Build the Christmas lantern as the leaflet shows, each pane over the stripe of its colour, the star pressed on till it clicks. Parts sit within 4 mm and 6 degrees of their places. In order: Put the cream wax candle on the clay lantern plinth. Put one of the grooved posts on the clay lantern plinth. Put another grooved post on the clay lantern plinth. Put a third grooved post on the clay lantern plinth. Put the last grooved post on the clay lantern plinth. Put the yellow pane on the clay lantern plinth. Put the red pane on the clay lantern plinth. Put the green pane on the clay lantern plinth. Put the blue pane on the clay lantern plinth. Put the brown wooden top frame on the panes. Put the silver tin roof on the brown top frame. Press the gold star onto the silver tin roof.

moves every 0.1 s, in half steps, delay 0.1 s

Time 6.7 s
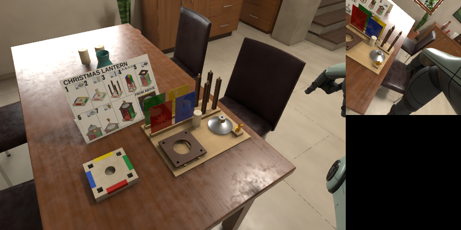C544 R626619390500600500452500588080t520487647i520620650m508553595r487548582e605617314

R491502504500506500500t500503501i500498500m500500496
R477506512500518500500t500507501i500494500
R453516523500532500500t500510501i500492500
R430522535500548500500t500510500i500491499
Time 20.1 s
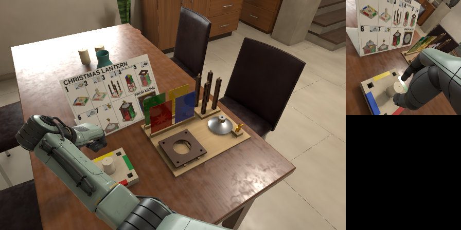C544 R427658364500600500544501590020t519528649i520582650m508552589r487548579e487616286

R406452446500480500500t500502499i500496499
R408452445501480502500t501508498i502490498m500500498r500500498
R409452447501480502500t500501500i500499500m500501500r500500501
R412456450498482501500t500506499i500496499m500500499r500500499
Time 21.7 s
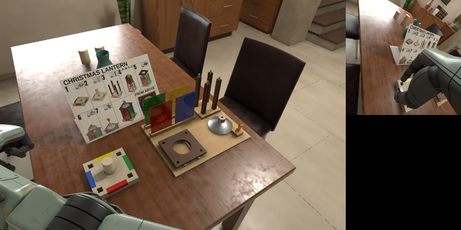C544 R388637343500600500517500599015t519532649i520580650m508552590r487548579e466594278

R503502505 B510500470
B512500464
B514499457
B516499451
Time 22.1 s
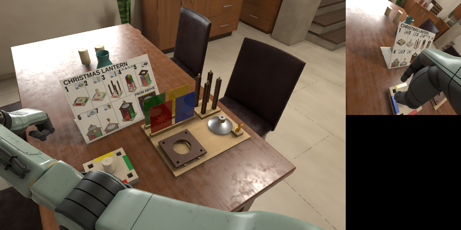C544 R398638361500600500525500597015t519532649i520580650m508552590r487548579e469594290

R502500504 B518499447
B520499443
B521499439
R503500501 B521499436
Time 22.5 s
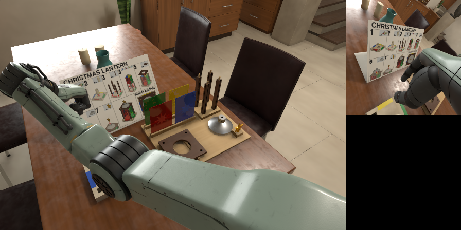C544 R419638393500600500541500591015t519532649i520580650m508552590r487548579e477594311

B522499434
B522498433
B522498433
B522498436
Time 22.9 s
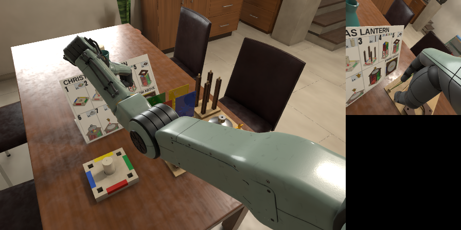C544 R452638427500600500558500581015t519532649i520580650m508552590r487548579e493594335

B522499439
R499498498 B521499440
B519499442
B518499446
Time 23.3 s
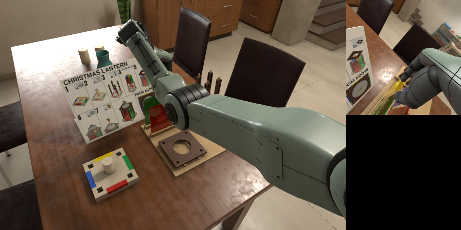C544 R489638452500600500573500568015t519532649i520580650m508552590r487548579e512594355

B516499452
B514499457
B512499464
R496498497 B510499471
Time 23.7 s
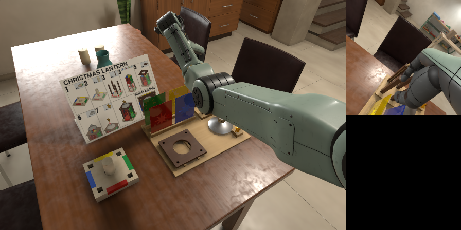C544 R522638467500600500583500557015t519532649i520580650m508552590r487548579e529594367

B507499479
R497500499 B505499486
R496500497 B503500493
R497498499
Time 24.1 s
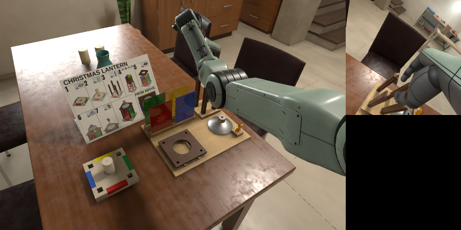C544 R536638472500600500586500551015t519532649i520580650m508552590r487548579e537594372

hold
hold
hold
R484500499500498500500
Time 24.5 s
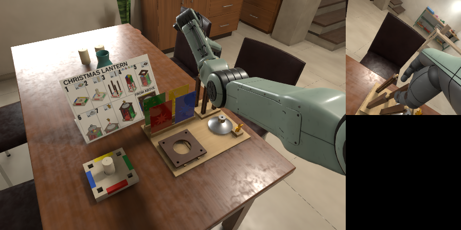C544 R537637472500600500586500550015t519532649i520580650m508552590r487548579e538594372

R468502498
R471512496500498500500
R483522497
R493518499
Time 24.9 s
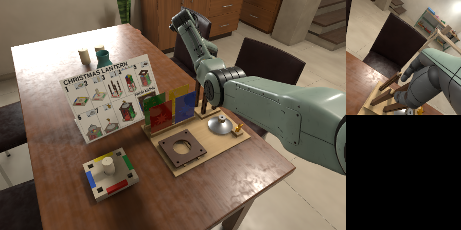C544 R533639472500600500586500551015t519532649i520580650m508552590r487548579e535593372

hold
hold
hold
R500518500
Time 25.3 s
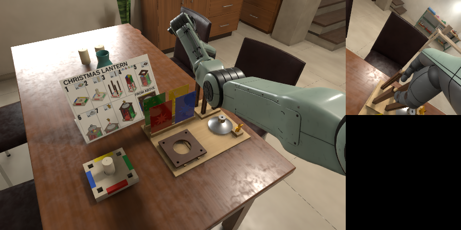C544 R532641472500600500586500552015t519532649i520580650m508552590r487548579e535594371

R501538502
R503550501
R500550500t500502500i500499500
R500542500t500506500i500496500
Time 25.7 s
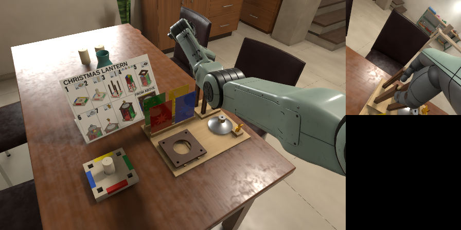C544 R532648472500600500586500552015t519532649i520580650m508552590r487548579e535594371

R500528500
R500514500t500505500i500496500
Rt500504500i500496500
Rt500504500i500496500
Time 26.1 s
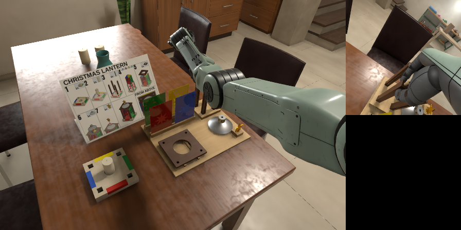C544 R532655472500600500586500552007t519538649i521577650m508552590r487548579e535594371

Rt500504500i500495500
Rt501504499i501495499m500500499
R502498499t501513496i502487496m500500497r500501497
R502492499t503521492i504479492m500499496r500500496
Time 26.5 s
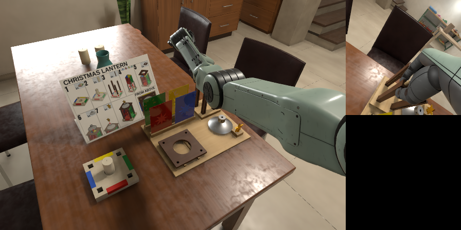C544 R532655472500600500586500552004t519540649i521574651m508552590r487548579e535594371

R500476500t503523491i504478491m500500496
R496462500500498500500t503524491i504477491m500500496r500500497
R476458501500496500500m500500496r500500497
R452464502500492500500m500500496r500500497
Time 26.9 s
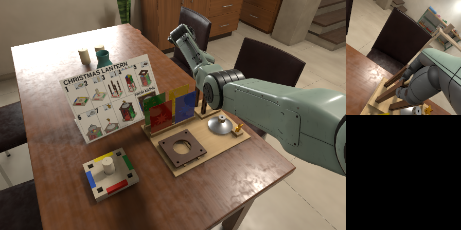C544 R531650472500600500585500552001t519542648i522572650m508552585r487548575e535595371

R415474500500486500500m500500496r500501497
R386484496500480500500m500500496r500501497
R374486485500474500500
R374484471500472500500m500501497r500501497
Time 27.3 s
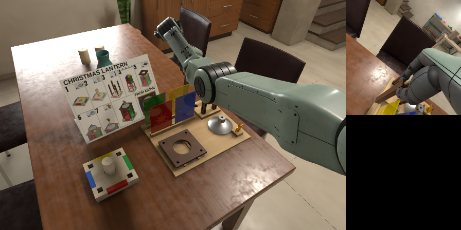C544 R514644472500600500580500561001t518542648i522572650m508552579r487549571e527588371

R380482457500470500500
R388480446501468502500
R398484435501468502500t505524492m500501499r499502499
R407484426500468500500
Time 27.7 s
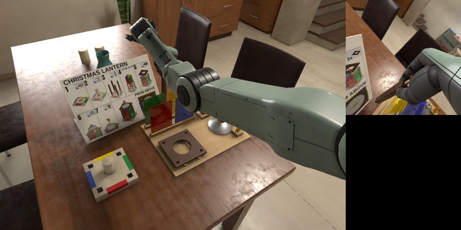C544 R487640463500600500564500577002t518542648i522572650m508553577r487550568e516592363

R414484418500466500500
R421482410500466500500
R428482400498466501500
R431482394498466501500
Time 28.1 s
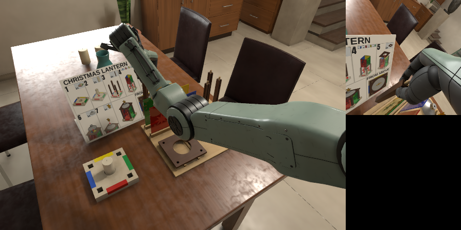C544 R468636445500600501542498591002t519542648i522572650m508554576r486552567e511605351

R438482390498466501500
R443482386498464501500
R448482383499464498500
R454482380499466498500
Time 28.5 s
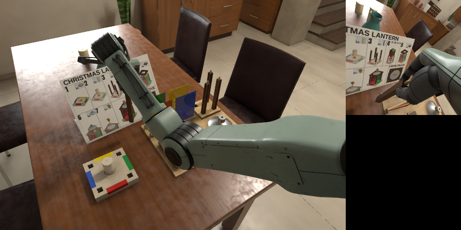C544 R454632420500600502516498599002t519542648i522572650m508554576r486552567e509616337

R459484377497468499500
R462484378497468499500t506524491
R465484377498466501500
R467484376498466501500
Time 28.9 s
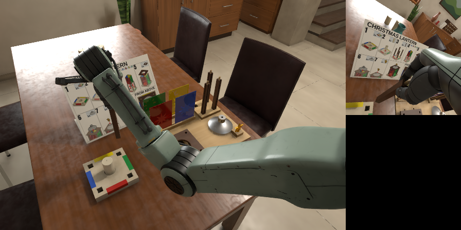C544 R444628393500600503491497600002t519542648i522572650m508554576r486552567e508624323

R469492375497468499500
R469504375497468499500
R472528386497470499500
R475554401497474499500
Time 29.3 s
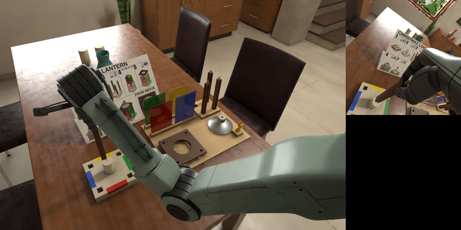C544 R437627366499600503466497594002t520542648i522572650m508554576r486552567e509630311

R484570432497482499500
R493572468497492499500
R497558490498498501500
R499540498
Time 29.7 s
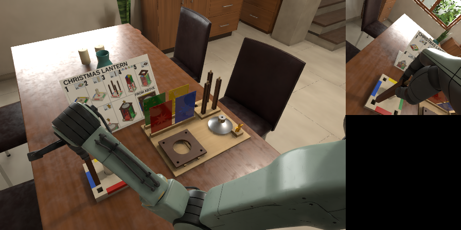C544 R434640350500600502454498589002t521542648i522572650m508554576r486552567e516637302

R500522500
R502510499
hold
hold
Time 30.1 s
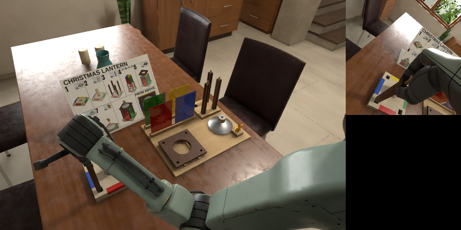C544 R434646350499600502453498588002t521542648i522572650m508554576r486552567e519638301

R502500504
R504500504500502500500
hold
R503502501500502500500
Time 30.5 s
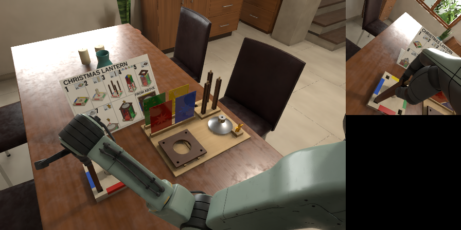C544 R434646350499600502454498589002t521542648i522572650m508554576r486552567e519638301

R500510500
R500518500
R500520500
R500520500
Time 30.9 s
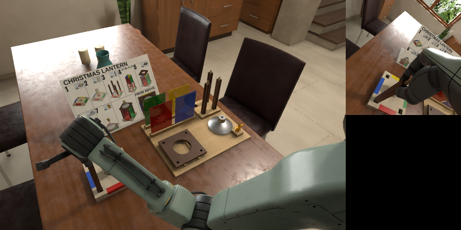C544 R434649350499600502455498589002t521542648i522572650m508554576r486552567e520639300

R497526499
R496530500499500498500
R498518501
R500504500
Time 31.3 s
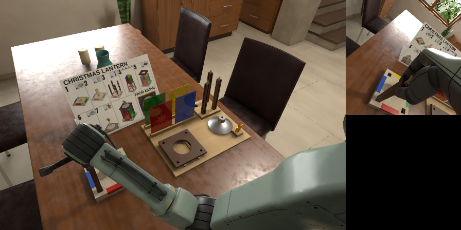C544 R434654350500600501455499589002t521542648i522572650m508554576r486552567e522640300

hold
hold
R500502500t502512496i501488496
R500500500t500499500i500499500
Ri500501500
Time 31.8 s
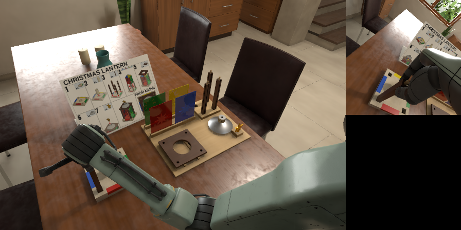C544 R434654350500600501455499589003t520541648i522572650m508554576r486552567e522640300

hold
R500498500t501500500i500501500
R500492500
R500476500t500495500i499504500m500500501r500500501
R501458502t499491499i498508499m500499506r500498505
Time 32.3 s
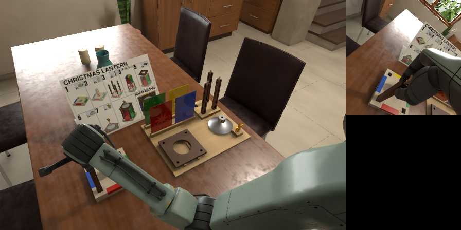C544 R434654350500600501455499589006t521539649i522575650m508554576r486552567e521640300

R504430503t499493500i499506500m500498509r500499506
R512412510i499502500m500497506r500499506
R531420531m500498505r501499506
R555444555m500500503r501498505
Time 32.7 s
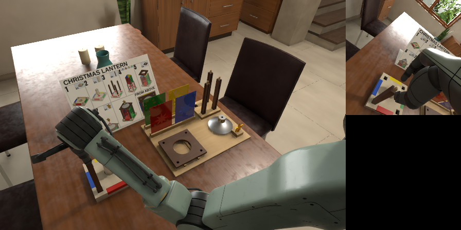C544 R435640351500600501455499589016t520531649i521582650m508552584r486551574e516636302

R576470576499498498500t500501500m500500503r500498504
R589490588m499501502r500499502
R590502591m499501502
R589504589500498500500
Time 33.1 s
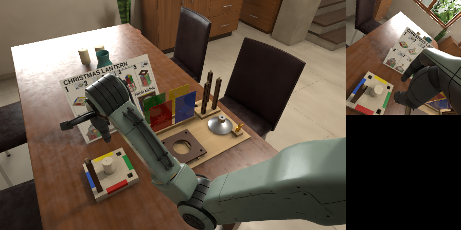C544 R450632367500600501454499589015t520532649i520581650m508551587r486548579e519636311

R589504588m500501502
R591506589
R591506589501498497500
R589504589
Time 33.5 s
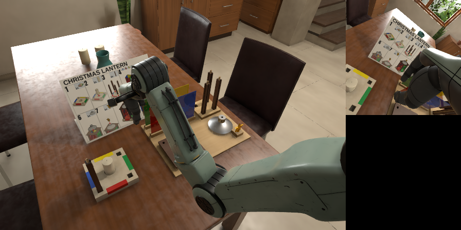C544 R470633387500600501453499588016t520532649i520581650m508552589r487548579e530638320

R589504589500498500500
R589506588
R589504589
R589504589
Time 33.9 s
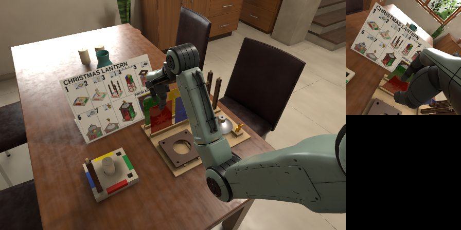C544 R489634407500600500451500587016t520532649i520581650m508552590r487548579e539636329

R591504589502498499500
R591504589
R589504588
R589504588501500502500
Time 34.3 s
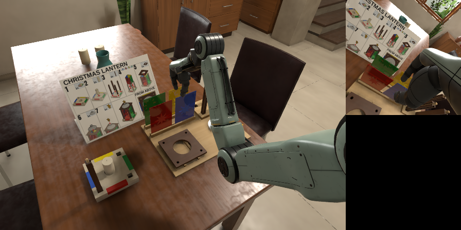C544 R509635427501600500450500587016t520532649i520581650m508552590r487548579e547632340

R589504589501498502500
R589506588
R583506581
R572508572502500499500
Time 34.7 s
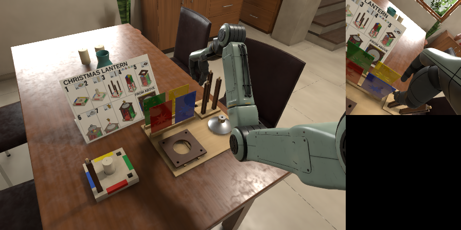C544 R529636447500600499449501586016t520532649i520581650m508552590r487548579e557625351

R547518548
R521524525
R506518508
hold
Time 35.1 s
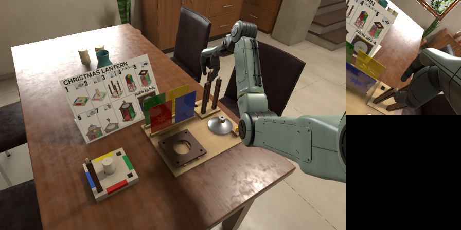C544 R540640458500600499449501586016t520532649i520581650m508552590r487548579e562620357

hold
hold
R499520498500498500500
R499540498
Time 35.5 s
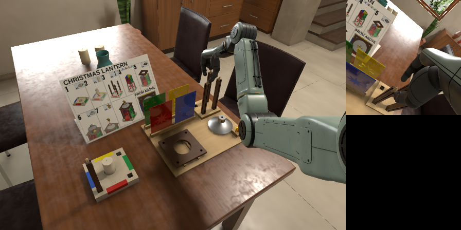C544 R540641458500600500449500586016t520532649i520581650m508552590r487548579e562620357

R498552496
R499550498t500502500i500498500
R499542498t500505500i501495500
R499530498
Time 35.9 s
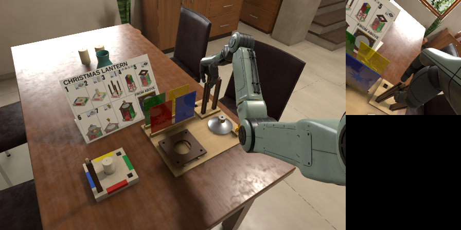C544 R540651458500600500448500585015t520532649i520580650m508552590r487548579e562623354

R500514500t499504500i500495500
R500504500t500504500i500495500
Rt500504500i500495500
Rt500504500i501495500
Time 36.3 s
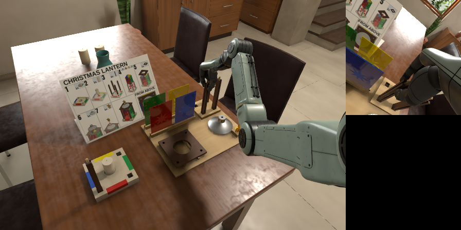C544 R540655458500600500448500585006t519538649i521574650m508552590r487548579e562624353

Rt500505498i501495498m500500499
R500498500t501514495i502486495m500500497r500500497
R500492500t502522492i503479492m500500496r500500496
R500476500t503523492i504478492m500500496
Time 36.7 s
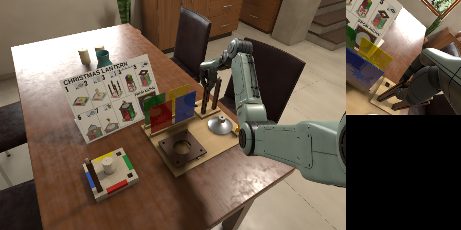C544 R540655458500600500448500585003t519540648i521572650m508553589r487548579e562624353

R498462496i504478491m500500496r500500497
R487458479500494500500t503523492m500500496r500500497
R474462457500486500500m500500496r500500497
R450474431500476500500m500500496r500501497
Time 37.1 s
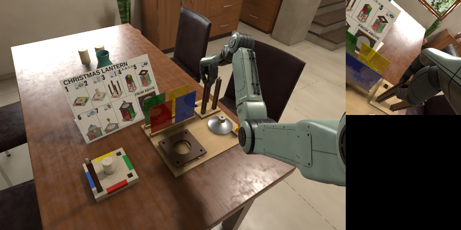C544 R539648456500600500447500585002t519540648i522571650m508553583r487549574e562624353

R429482412500468500500
R415486406498464501500m500500497r500501497
R407488408498462501500m500500497r500501497
R401488413498462501500
